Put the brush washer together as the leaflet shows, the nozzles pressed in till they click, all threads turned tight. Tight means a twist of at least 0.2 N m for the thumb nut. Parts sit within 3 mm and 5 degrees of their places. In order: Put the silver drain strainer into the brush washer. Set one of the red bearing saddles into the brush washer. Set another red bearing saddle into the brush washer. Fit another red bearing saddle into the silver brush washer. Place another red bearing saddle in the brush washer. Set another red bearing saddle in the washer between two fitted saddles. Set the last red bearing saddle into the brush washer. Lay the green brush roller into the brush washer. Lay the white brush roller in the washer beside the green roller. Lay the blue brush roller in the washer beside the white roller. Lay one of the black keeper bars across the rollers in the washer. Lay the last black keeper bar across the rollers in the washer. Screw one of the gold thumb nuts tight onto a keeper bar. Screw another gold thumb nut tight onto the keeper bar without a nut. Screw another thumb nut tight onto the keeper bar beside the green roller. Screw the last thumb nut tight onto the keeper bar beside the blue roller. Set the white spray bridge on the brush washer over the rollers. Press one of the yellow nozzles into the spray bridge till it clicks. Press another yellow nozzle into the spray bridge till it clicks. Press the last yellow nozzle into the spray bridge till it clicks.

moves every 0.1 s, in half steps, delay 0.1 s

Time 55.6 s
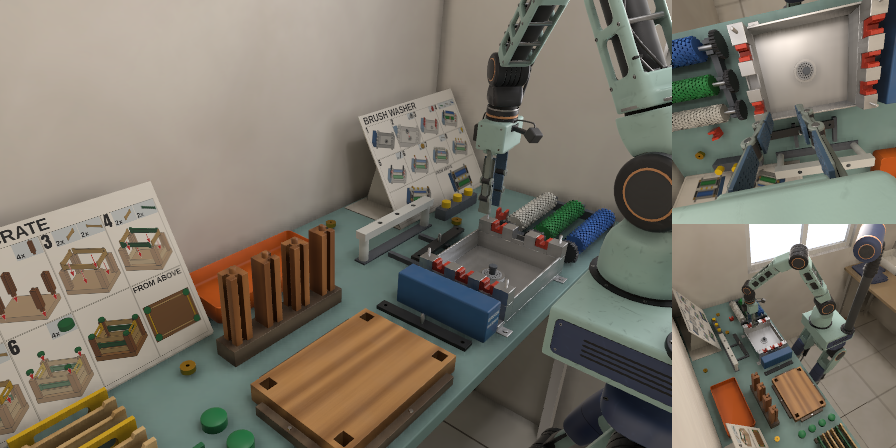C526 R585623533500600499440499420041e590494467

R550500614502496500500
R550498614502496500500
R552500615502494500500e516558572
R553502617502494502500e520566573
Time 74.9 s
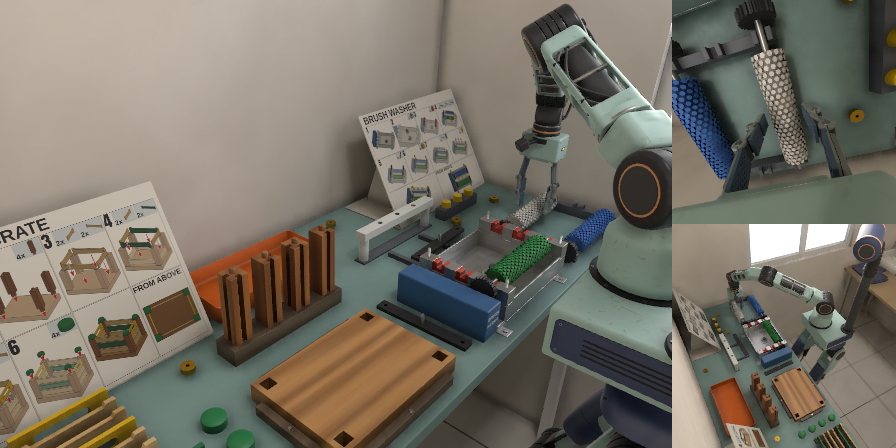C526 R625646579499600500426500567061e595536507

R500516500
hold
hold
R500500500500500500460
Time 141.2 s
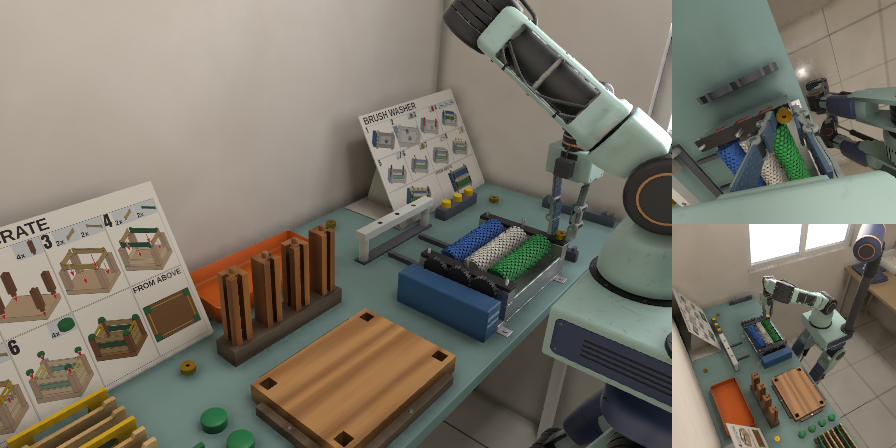C526 R619633516501600501563500423030e554521473

R500500500
hold
R500498500500478500500
R500496500500438500500
R500498500498406498500
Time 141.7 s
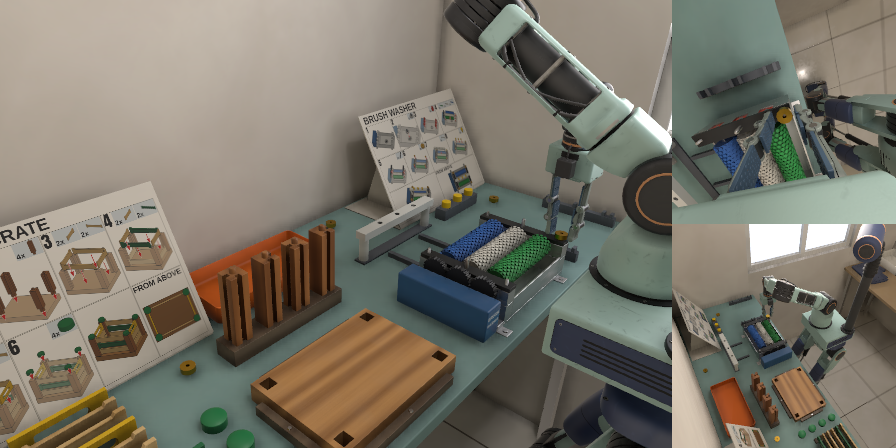C526 R619632516501600501573500432036e555520473

R500498500498392498500e529466493
R500498500498386498500
R500500498498384498500
R500500500500384498500
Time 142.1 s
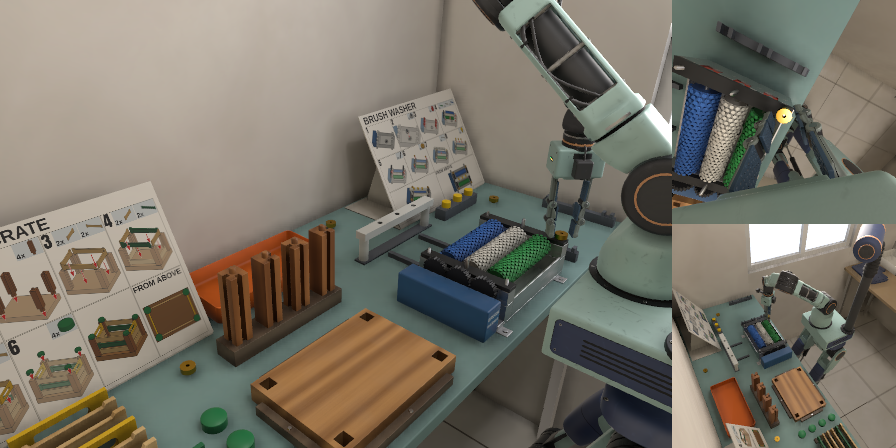C526 R619632516501600501600499509036e561512471

R500500500500386498500
R502500500498386498500e544466496
R500500500498384498500
R500500500498384498500
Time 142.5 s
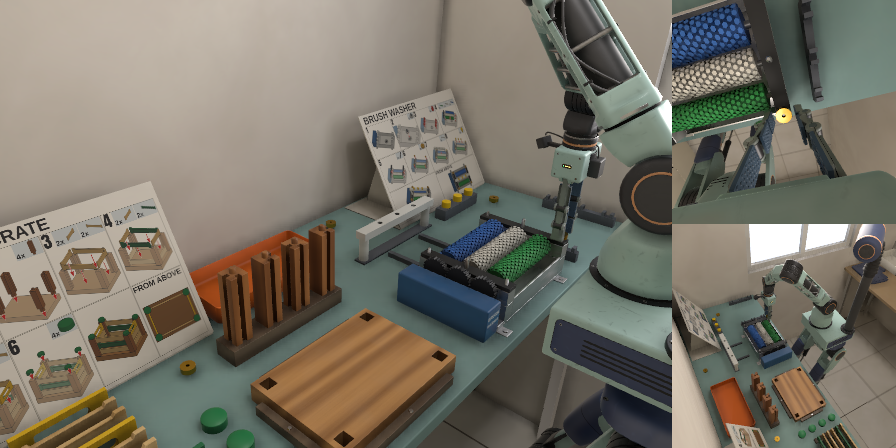C526 R619632516501600501557498582036e572504470

R500498500498384498500
R500498500498386498500
R500500500498384498500
R500500500498384498500e540482497
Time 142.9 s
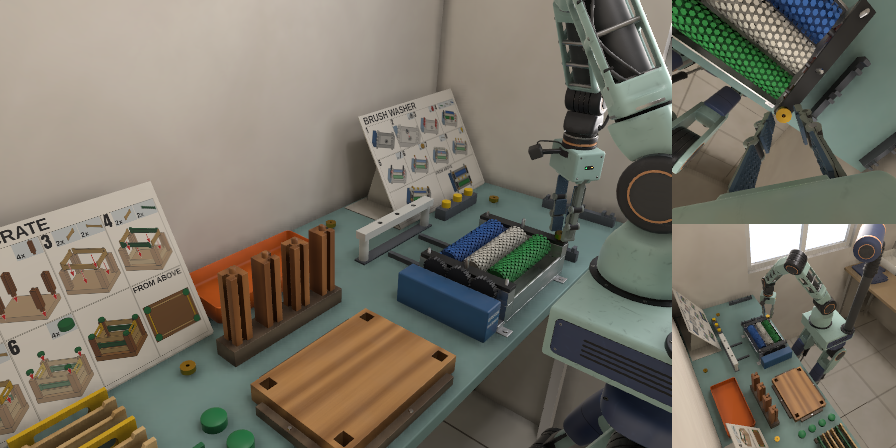C526 R619632516501600501483499599036e583497468

R500500500498384498500
R500500500498386498500
R500500500498384500500
R500500500498386500500
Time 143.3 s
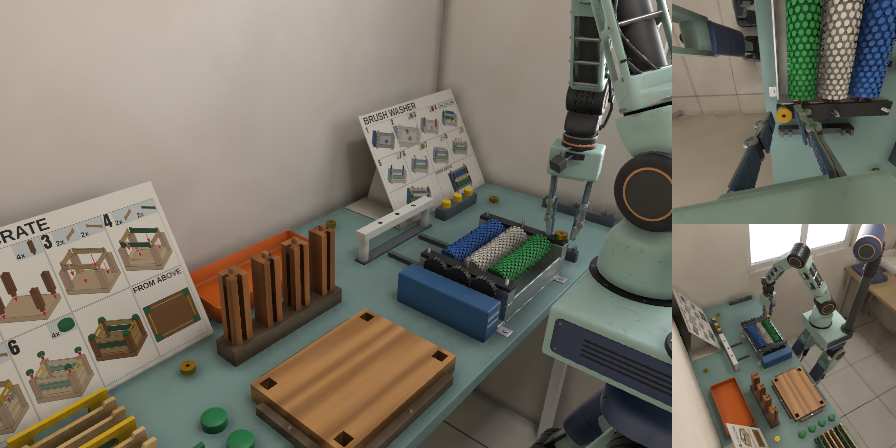C526 R619632516501600501408501539036e592493468

R500500500498384498500
R500500500500386498500
R500500500498386498500
R500500500498386498500e524496499
